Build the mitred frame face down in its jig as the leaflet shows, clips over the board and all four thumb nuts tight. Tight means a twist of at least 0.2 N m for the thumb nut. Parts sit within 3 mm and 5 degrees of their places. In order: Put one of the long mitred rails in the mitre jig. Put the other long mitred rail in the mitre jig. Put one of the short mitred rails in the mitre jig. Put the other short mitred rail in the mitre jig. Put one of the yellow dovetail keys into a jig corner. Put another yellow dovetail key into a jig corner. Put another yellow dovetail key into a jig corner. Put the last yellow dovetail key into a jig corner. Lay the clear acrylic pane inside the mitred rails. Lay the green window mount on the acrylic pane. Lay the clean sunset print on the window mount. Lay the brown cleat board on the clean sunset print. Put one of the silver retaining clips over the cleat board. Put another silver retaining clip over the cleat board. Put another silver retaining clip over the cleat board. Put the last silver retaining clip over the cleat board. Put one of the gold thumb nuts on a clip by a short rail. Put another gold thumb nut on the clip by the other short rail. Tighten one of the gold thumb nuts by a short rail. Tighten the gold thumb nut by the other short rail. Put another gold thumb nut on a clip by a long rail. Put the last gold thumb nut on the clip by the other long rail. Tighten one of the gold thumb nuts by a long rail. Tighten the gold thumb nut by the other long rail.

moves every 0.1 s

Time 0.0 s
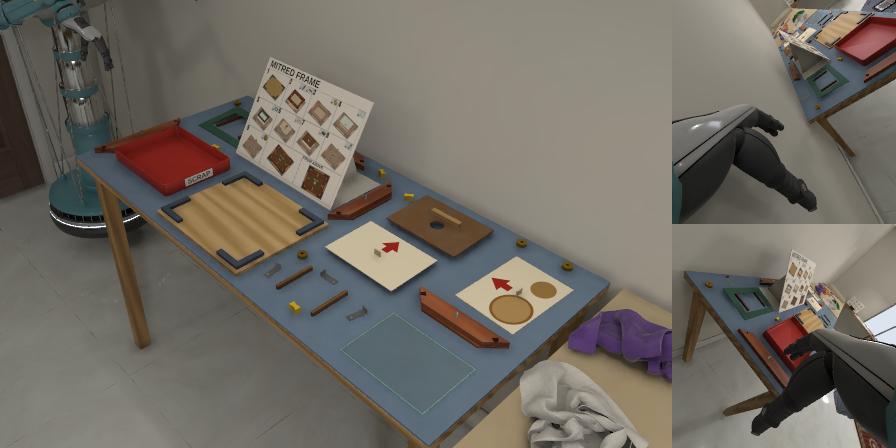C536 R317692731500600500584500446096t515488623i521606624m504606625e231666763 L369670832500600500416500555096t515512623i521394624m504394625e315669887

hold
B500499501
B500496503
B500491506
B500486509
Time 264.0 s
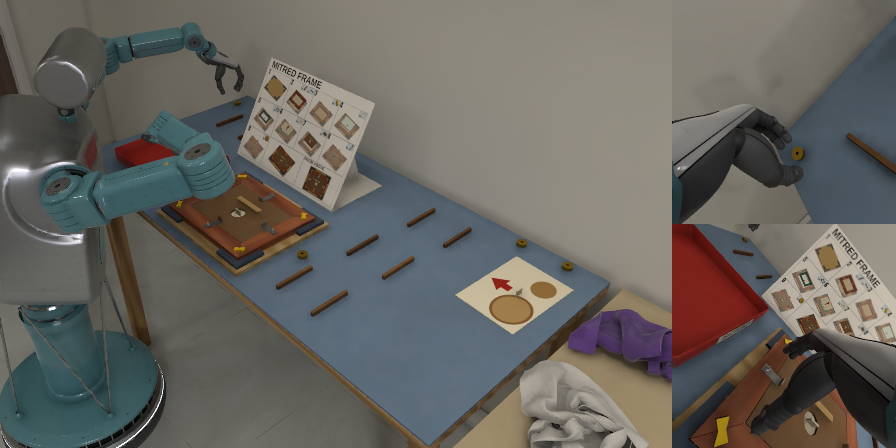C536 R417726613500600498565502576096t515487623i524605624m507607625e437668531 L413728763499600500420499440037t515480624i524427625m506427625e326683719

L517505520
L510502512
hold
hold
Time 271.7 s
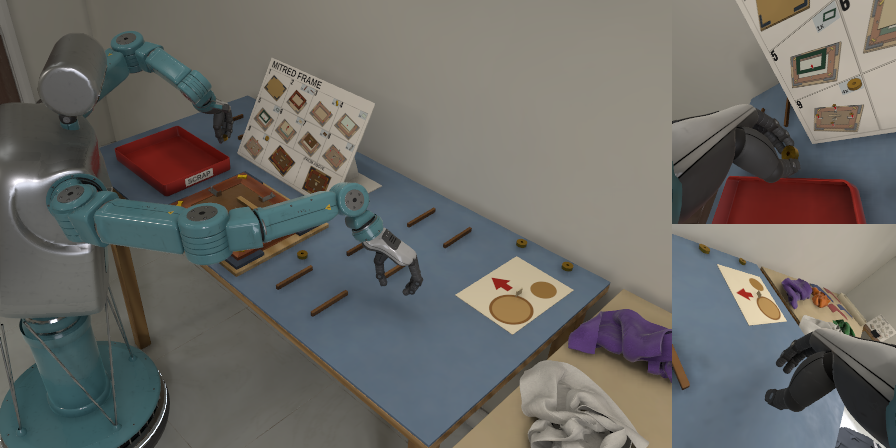C536 R535726512500600500592500462037t515521624i524573625m507573625e442681495 L419726675500600500475500403017t516470624i524437625m507437625e356672698

B501453532
B501448536
B502444539
B502440542
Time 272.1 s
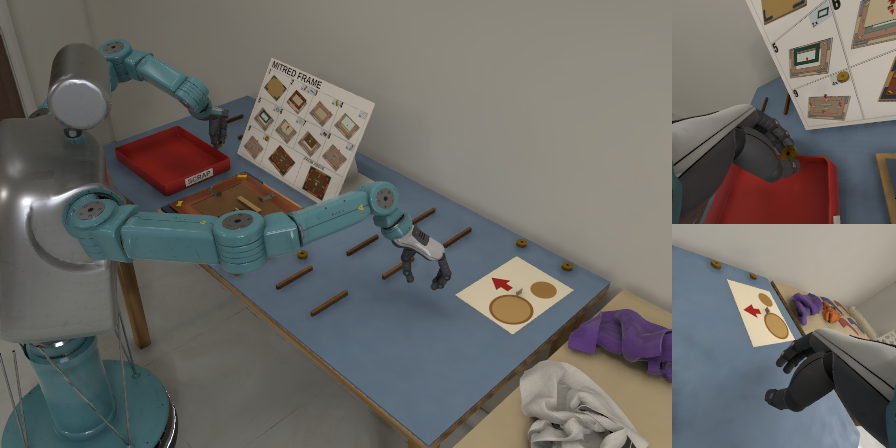C536 R550726516500600500596500473037t515521624i524573625m507573625e459681489 L417726665500600500486500401017t516470624i524437625m507437625e352672681

B502436544
B503433546
B503431548
B503429549
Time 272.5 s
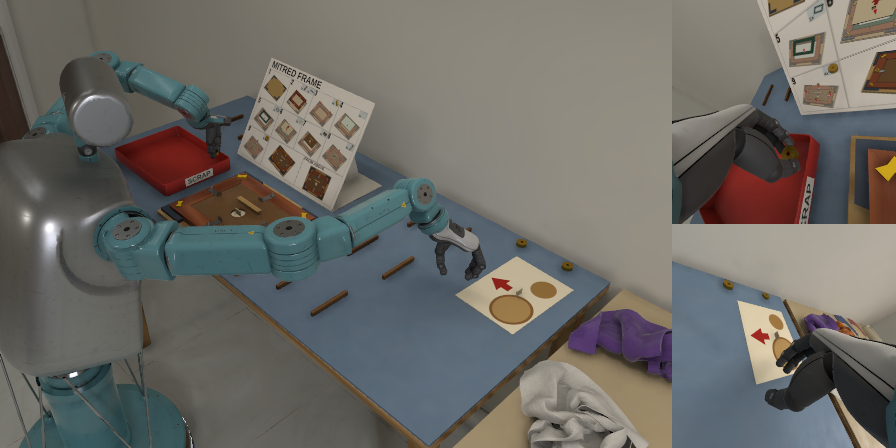C536 R569726524500600500599500487037t515521624i524573625m507573625e482681484 L415726653500600500501500400017t516470624i524437625m507437625e349672660

B503429549
B503429549
B503430549
L500500500 B503431548
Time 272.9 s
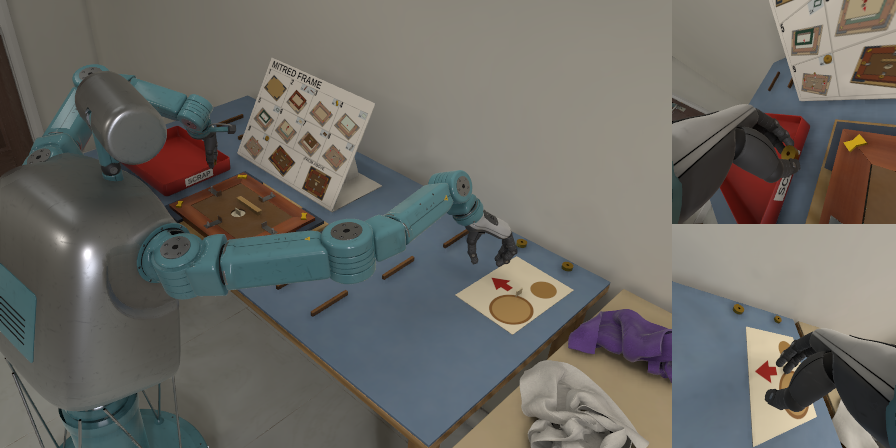C536 R587726535500600500600500502037t515521624i524573625m507573625e508681482 L416726639500600500516500401017t516470624i524437625m507437624e350672636

B503433546
B502436544
B502440542
B502444539
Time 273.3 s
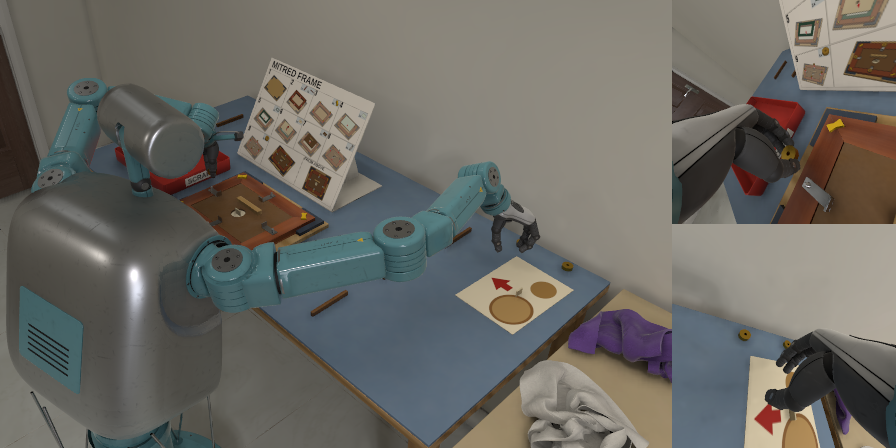C536 R602726547500600500599500515037t515521624i524573625m507573625e531681484 L419726627500600500529500404017t516470624i524437625m507437624e353672615

B502448536
B501454532
B501460528
B500466524
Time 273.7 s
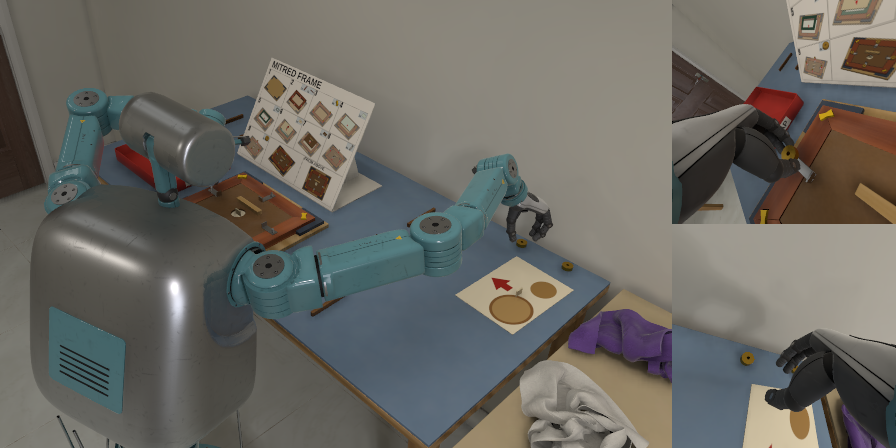C536 R612726556500600500597500524037t515521624i524573625m507573625e547681488 L421726619500600500538500407017t516470624i524437625m507437624e358672600

B500472519
B500479514
B500487509
B500494505
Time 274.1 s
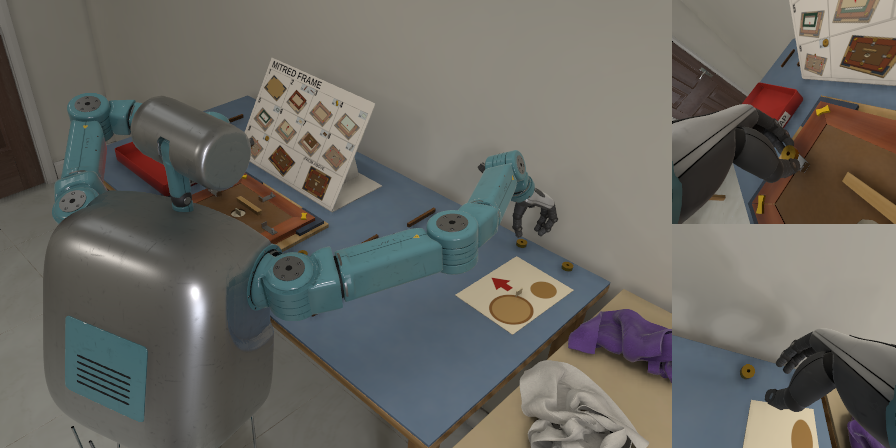C536 R615726560500600500596500528037t515521624i524573625m507573625e555681490 L423726616500600500541500409017t516470624i524437625m507437624e360672593

hold
hold
hold
hold
R496505511500499500500
